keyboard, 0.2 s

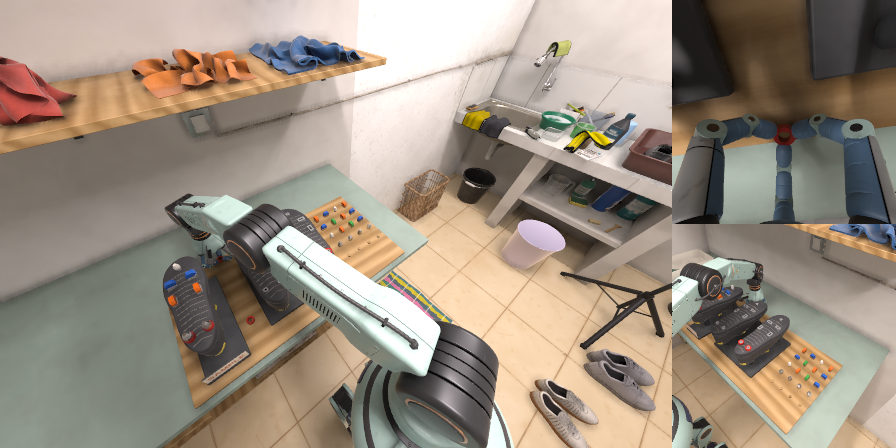R -416 692 443, 0 100 0, -100 0 5, 19, tips 0 -17 132, 16 9 132, -15 9 132. Base. Camera 714, 0 75 67, 100 0 0

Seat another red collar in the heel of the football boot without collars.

> r14 x15
